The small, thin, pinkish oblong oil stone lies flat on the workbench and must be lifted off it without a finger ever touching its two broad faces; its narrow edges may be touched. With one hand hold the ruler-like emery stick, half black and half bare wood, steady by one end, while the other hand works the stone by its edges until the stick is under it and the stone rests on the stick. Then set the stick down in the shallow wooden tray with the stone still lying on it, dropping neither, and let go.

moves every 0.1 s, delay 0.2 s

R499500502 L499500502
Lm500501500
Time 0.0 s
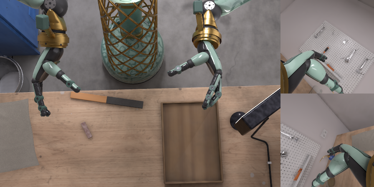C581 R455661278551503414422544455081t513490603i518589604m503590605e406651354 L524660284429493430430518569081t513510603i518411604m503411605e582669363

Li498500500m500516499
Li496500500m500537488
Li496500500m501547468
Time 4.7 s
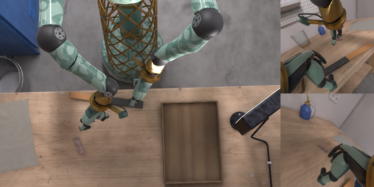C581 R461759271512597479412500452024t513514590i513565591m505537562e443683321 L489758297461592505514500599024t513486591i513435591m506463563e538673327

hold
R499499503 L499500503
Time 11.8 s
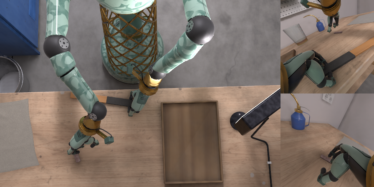C581 R452760249515591462408499461024t513514590i513565591m505537562e441702321 L488772289461592506514500599013t514479590i515445591m506463561e537688328

Li502512495
Lm500500497
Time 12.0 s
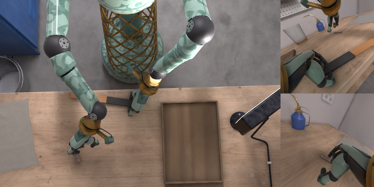C581 R452760249515591462408499461024t513514590i513565591m505537562e441702321 L488772289461592506514500599012t515479590i515445591m506463559e537688328

hold
R495502501500500499500 L500500502500500502500
R489506498 L500500502501500506500t500489496m500500498
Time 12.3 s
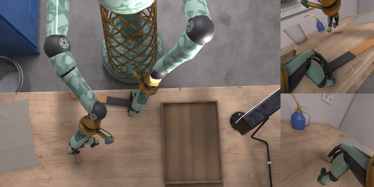C581 R452760249515591462408499461024t513514590i513565591m505537562e441702321 L488772289461592506514500599012t515479591i515445592m506463557e537688328

R484509496 L499500502502500509500t500491496i501510495m500500498
R482510496 L500500501501500509500t500492497i501509496
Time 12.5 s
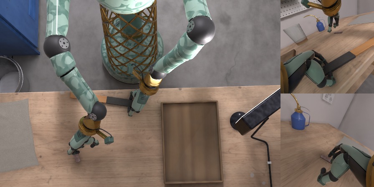C581 R451761249516591463408500461024t513514590i513565591m505537562e440703321 L488772289460591506514500599012t515478591i516445592m506463555e538689328

R483510497 L501500501501500507500t500491496i501510495m500499498
R486511498 Lt500492497i501509496
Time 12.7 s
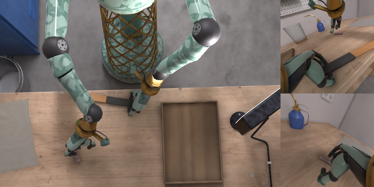C581 R448763247516591463408500461024t513514590i513565591m505537562e439704321 L488772290454589507514500599012t515478591i515445592m506463554e542691328

R490513500 Lt500493497i501508496
R494512501 Li501509496
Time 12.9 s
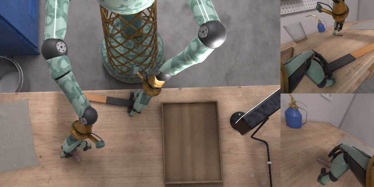C581 R444765246516591463408501461024t513514590i513565591m505537562e438707321 L488771289449586508514500599012t515478591i515445592m506463553e546694328

R497510503 Lt500496498i501506498
R500508504
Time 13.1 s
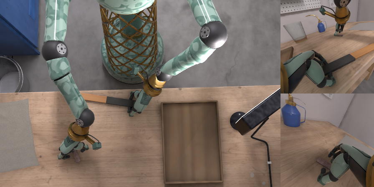C581 R442768245516591463408501461024t513514590i513565591m505537562e438709321 L488771289449586508514499599013t514478591i515445592m506462552e547694328

R500505503
R500503504
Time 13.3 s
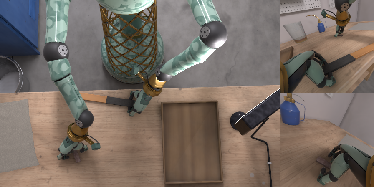C581 R441771245516591463408500461024t513514590i513565591m505537562e438711321 L488771289449586508514499599013t514478591i515445592m506462552e547694328

hold
hold
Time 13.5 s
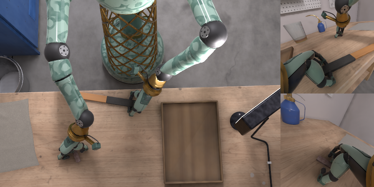C581 R441771245516591462408500461024t513514590i513565591m505537562e438712321 L488771290449586508514500599013t514478591i515445592m506462552e547694328

hold
hold
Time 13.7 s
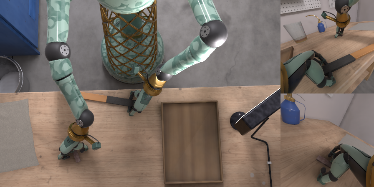C581 R441771245516591462408500461024t514514590i514565591m505537562e438713321 L488771290449586508514499599013t514478591i515445592m506462552e546695328

Rt499500501i499500501 Lt500494498i500508497
Li501509496
Li501508497
Lt500496498i501506497
Rt499499501
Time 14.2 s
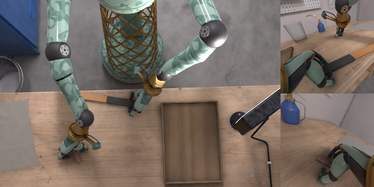C581 R442771245516591462408500461024t514514590i513565591m505537562e439713321 L488771290449586508514500599013t514478591i514445592m506462552e546695328

hold
hold
R500502503
hold
hold
Rt500504500i500495500
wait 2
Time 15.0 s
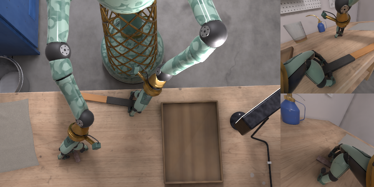C581 R441771245516591462408500461024t513514591i513565591m505537562e439713321 L488771290449586508514499599013t514478591i514445592m506462552e546695328

R499501503t500503500i500495500
R499501503i501495500
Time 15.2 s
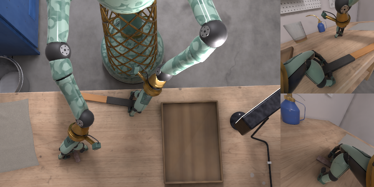C581 R442771245516591462408500461021t514516590i514562591m505537562e439713321 L488771290449586508514499599013t514478591i514445592m506462552e546695328

Rt500499500
Rt499497500i500495500
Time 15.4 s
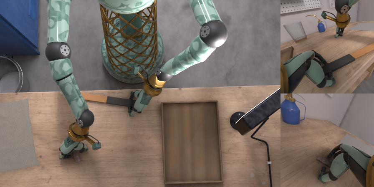C581 R442771245516591463408500461018t514517590i514560591m505537562e439713321 L488771290449586508514499599013t514478591i514445592m506462552e546695328

Ri500496500
Ri500496501
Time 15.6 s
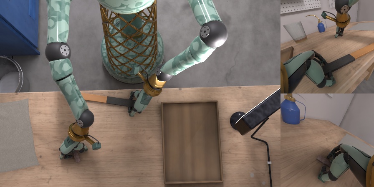C581 R442771245516591463408500461016t514518590i515556591m505537562e439713321 L488771290449586508514499599013t514478591i514445592m506462552e546695328

Ri500496501
Ri500496501 L500500501
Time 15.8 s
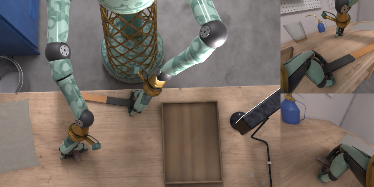C581 R441772244516591463408500461016t514517590i515554591m505537562e439713321 L488771289449586508514499599013t514478591i514445592m506462552e546695328

Ri501495500
Ri501495500
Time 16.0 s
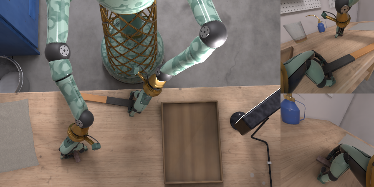C581 R441771244516591462408500461016t514516590i515552592m505537562e438713321 L488771289449586508514499599013t514478591i514445592m506462552e546695328

Ri501495500
Ri500495500
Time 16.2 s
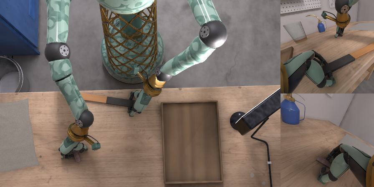C581 R441771244516591462408500461015t514516590i515550592m505537562e438713321 L488771289449586508514499599013t514478591i514445592m506462552e546695328

Rt500500501i500499500
Rt500503500i500498498m500500498
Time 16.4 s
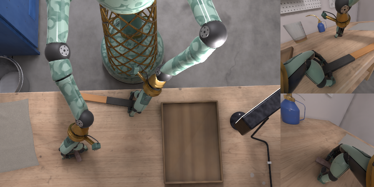C581 R441771244516591462408500461013t514516590i516546592m505537562e438713321 L488771289449586508514499599013t514478591i514445592m506462552e546695328

Ri500498498m500500497
Rt500503500
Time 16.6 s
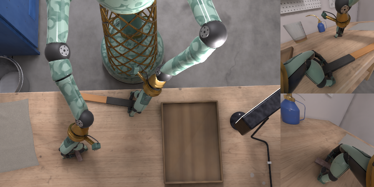C581 R441771244516591463408500461012t514516590i516544592m505537562e438713321 L488771289449586508514499599013t514478591i514445592m506462552e546695328

Rm500500497
Rt500502500i501497499m500500497
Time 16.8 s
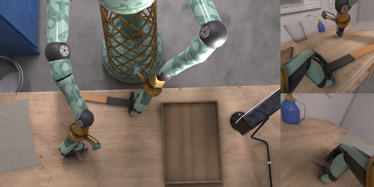C581 R442771245516591463408500461010t514518590i516544591m505537561e438713321 L488771289449586508514499599013t514478591i514445592m506462552e546695328

hold
Rm500500498
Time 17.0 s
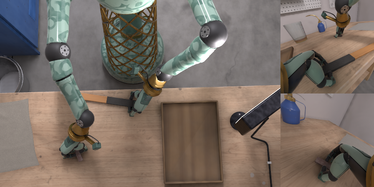C581 R442771245516591463408500461009t514519590i516544591m505537559e439713321 L488771289449586508514499599013t514478591i514445592m506462552e546695328

R499498503
R499494503
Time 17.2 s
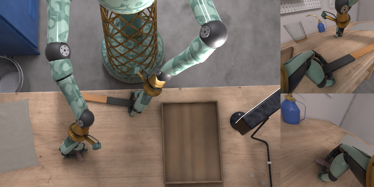C581 R442771245516591463408500461009t514519590i516544591m505537557e439713321 L488771289449586508514499599013t514478591i514445592m506462552e546695328

R499488504i500497499
R500484505 Lt500495498i501507497
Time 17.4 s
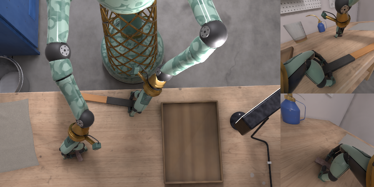C581 R442771245516591463408500461009t514519590i517544591m505537556e439712321 L488771289449586508514499599013t514478591i514445592m506462552e546695328

R502483507499497500500 Lt500496498
R505485512500494500500m500500501
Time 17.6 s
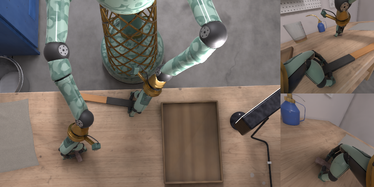C581 R442769245516591463408500461009t514519590i517544592m505537556e438710321 L488771289449586508514499599013t514478591i514445592m506462552e546694328

R507489516500491500500
R510495519500488500500
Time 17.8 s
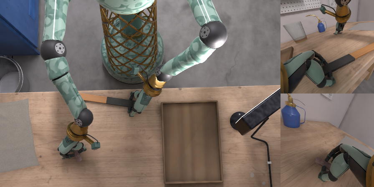C581 R442766245517591462409500459009t514519590i516544592m505537556e436707321 L488771289449586508514499599013t514478591i514445592m506462552e546694328

R512499521500486500500
R513500523500485500500
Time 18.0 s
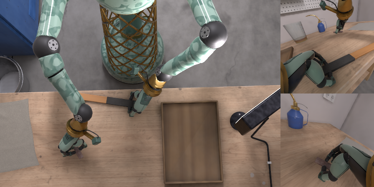C581 R444763248519591464411500454009t514519590i516544592m505537557e432701322 L488771289449586508514499599013t514478591i514445592m506462552e546694328

R514500526500484500500i500497498
R515500528501483500500
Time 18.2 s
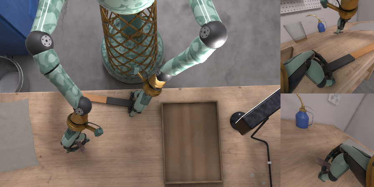C581 R446763252523591466417500444009t514519590i516544592m505537557e429698323 L488771289449586508514499599013t514478591i514445592m506462552e547694328

R516500528501482499500m500500499
R517500528500481500500i501496498
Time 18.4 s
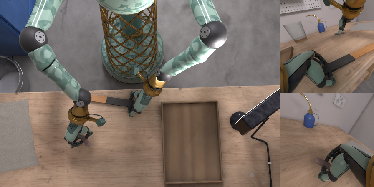C581 R449763258526591468424499435009t514519590i516544592m505537557e426694325 L488771289449586508514499599013t514478591i514445592m506462552e547694328

R516500529500481500500
R516500529501482500500
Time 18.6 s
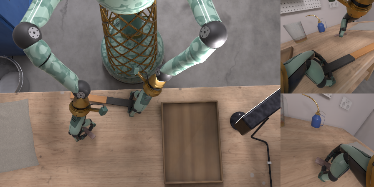C581 R453763264531591472434500425009t514519590i516544592m506537557e423692327 L488771289449586508514499599013t514478591i514445592m506462552e547695328

R515500528501483500500
R514501527500484500500
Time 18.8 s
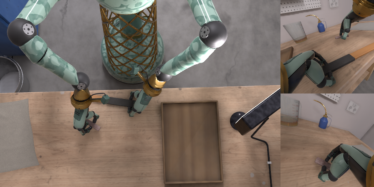C581 R457763270534591477445499416009t514519590i516544592m506537556e420690328 L488771289449586508514499599013t514478591i514445592m506462552e546695328

R513500525500485500500
R512500523501486500500
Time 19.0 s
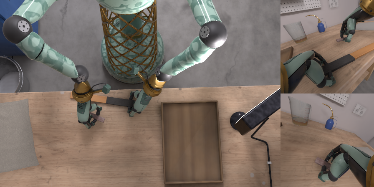C581 R460763276537591482457500410009t514519590i516544592m506537556e418689330 L488771289449586508514499599013t514478591i514445592m506462552e546695328

R511502520501488500500i500497498
R509503517500490500500
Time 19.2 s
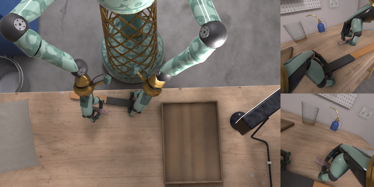C581 R463763282539591486467499406009t514519590i516544592m506537556e416689331 L488771289449586508514499599013t514478591i514445592m506462552e546695328

R507506514500492500500
R505511510500494500500m500500501
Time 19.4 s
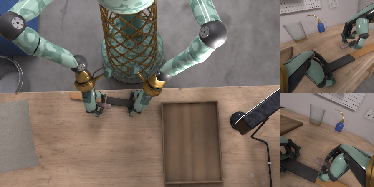C581 R466763286540591490476500403009t514519590i516544592m506537556e415689331 L488771289449586508514499599013t514478591i514445592m506462552e546695328

R503513506
R501511503500499499500
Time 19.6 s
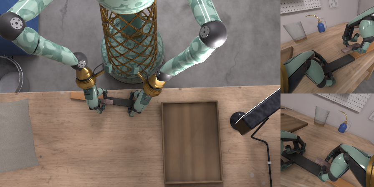C581 R467764289540591492482499402009t514519590i516544592m506537556e414690331 L488771289449586508514499599013t514478591i514445592m506462552e546695328

R501507502
hold
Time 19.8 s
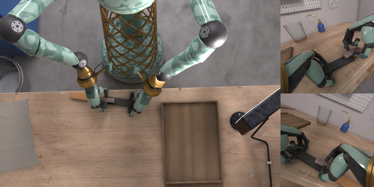C581 R468767290540591494485500401009t514519590i516544592m506537557e414692330 L488771289449586508514499599013t514478591i514445592m506462552e546695328

R500500501
hold
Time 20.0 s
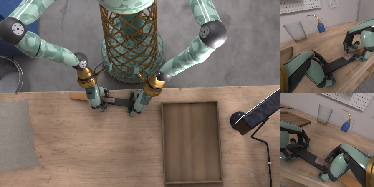C581 R468769290541591494486500401009t514519590i516544592m506537557e414694330 L488771289449586508514499599013t514478591i514445592m506462552e546695328

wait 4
R500500500
hold
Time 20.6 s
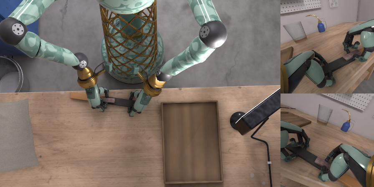C581 R468769290541591494485500401009t514519590i516544592m506537557e414694330 L488771289449586508514499599013t514478591i514445592m506462552e546695328

hold
hold
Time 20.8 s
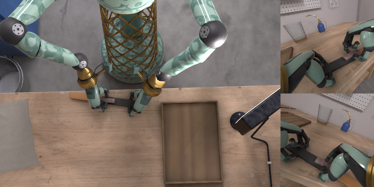C581 R468769290541591494485500401009t514519590i516544592m506537557e414694330 L488771289449586508514499599013t514478591i514445592m506462552e546695328

Rt499500500i501498499
Rt500501500i500499500
Rt500498500i500502500
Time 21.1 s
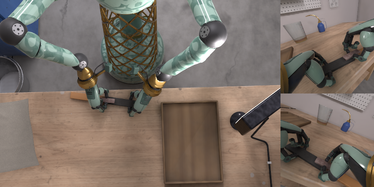C581 R468769290541591494485500401009t514519590i516544592m506537557e414694330 L488771289449586508514499599013t514478591i514445592m506462552e546695328

Rt500497500i499503500
Rt500495500i500504500
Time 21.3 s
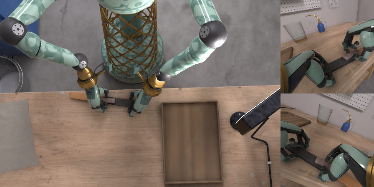C581 R468769290541591494485500401009t514519591i516544592m506537557e414694330 L488771289449586508514499599013t514478591i514445592m506462552e546695328

Rt499493500i498512499m500500501
Rt498493500i498516499m500500502
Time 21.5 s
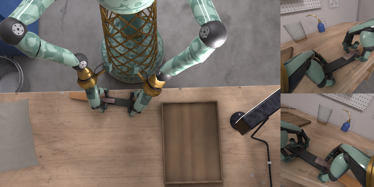C581 R468769290541591494485500401012t514517590i516546592m506537557e414694330 L488771289449586508514499599013t514478591i514445592m506462552e546695328

R501500502t499496500m500500504
Rt500499500m500500504
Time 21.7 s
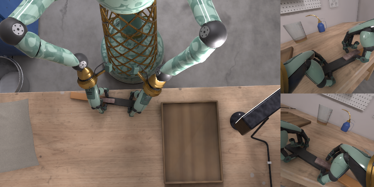C581 R468769290541591494485500401019t513513590i515552592m506537558e414694330 L488771289449586508514499599013t514478591i514445592m506462552e546695328

Rt501503500
Rt502505500
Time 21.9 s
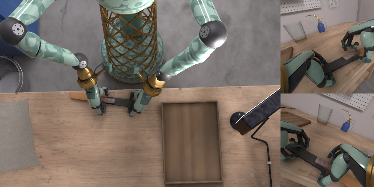C581 R468769290541591494485500401026t513510591i514561591m506537560e414694330 L488771289449586508514499599013t514478591i514445592m506462552e546695328

hold
Rt500503500
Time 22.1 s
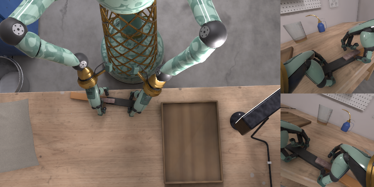C581 R468769290541591494485500401025t513512591i514563591m506537562e414694330 L488771289449586508514499599013t514478591i514445592m506462552e546695328

Rt500502500
hold
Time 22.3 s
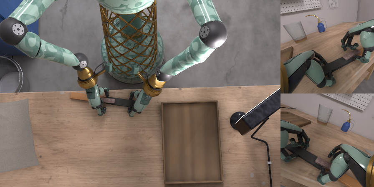C581 R468769290541591494485500401023t514514591i514563591m506537562e414694330 L488771289449586508514499599013t514478591i514445592m506462552e546695328

R500497501
R500492501t500502499e500496502
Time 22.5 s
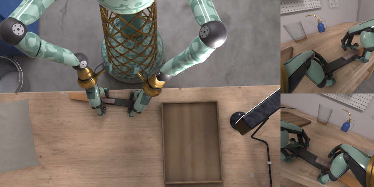C581 R468769290541591494485500401022t514515591i514563591m506537562e414694330 L488771289449586508514499599013t514478591i514445592m506462552e546695328

R500487501t500501499e499491504
R501484502e500487505
